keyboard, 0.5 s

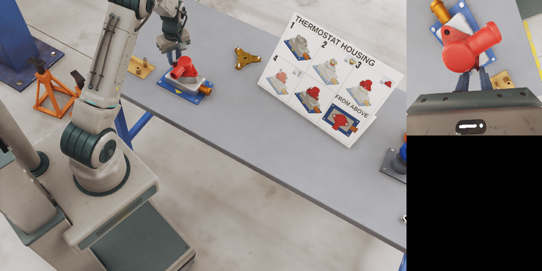R -83 1034 1001, -1 100 0, -87 0 -49, 21. Base. Camera 1144, 2 84 54, 100 -2 0

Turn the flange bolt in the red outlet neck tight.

> a2 r1 s2 i1 q55
